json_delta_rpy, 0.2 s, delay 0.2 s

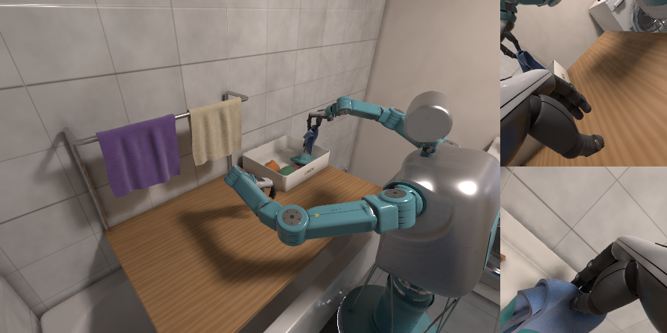R 685 -156 246, 28 1 -96, 96 1 28, 6, tips 10 31 126, 22 51 126, 4 54 127. L 545 315 103, -2 -23 -97, 6 97 -23, 36, tips 15 -21 124, 21 -72 125, 4 -72 125. Base. Camera -23 921 762, 64 -57 -51, -67 -74 -1

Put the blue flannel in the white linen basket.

{"right": {"position": {"x": 22.4, "y": -4.0, "z": -6.2}, "rotation": {"roll": -0.4, "pitch": -1.3, "yaw": -0.4}, "grip": 0.00}}
